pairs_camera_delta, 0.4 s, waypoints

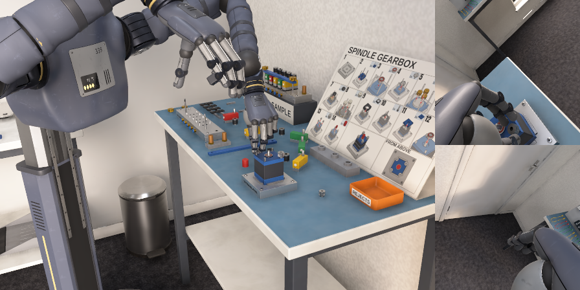R -15 -100 748, 5 92 38, 87 15 -47, 96, tips 15 -12 123, 21 106 124, 4 106 125, -13 107 122, -28 104 102. L 100 2 1192, 5 92 39, -24 -37 90, 17, tips 14 -30 124, 24 -62 125, 6 -63 126, -10 -40 66, -21 -39 59. Base. Camera 575, -5 -92 -38

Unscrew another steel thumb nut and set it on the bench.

R: position x=+0 y=+0 z=+0 | L: position x=+2 y=+0 z=+0 rotation rx=+1.1 ry=+22.1 rz=+9.1 grip=+1 thumb thumb_x=+0 thumb_y=+0 thumb_z=+0 index index_x=+0 index_y=+0 index_z=+0 middle middle_x=+0 middle_y=+0 middle_z=+0 ring ring_x=+0 ring_y=+0 ring_z=+1 little little_x=+0 little_y=+0 little_z=+1 | base forward=+0 left=+0 turn_left=+0.0
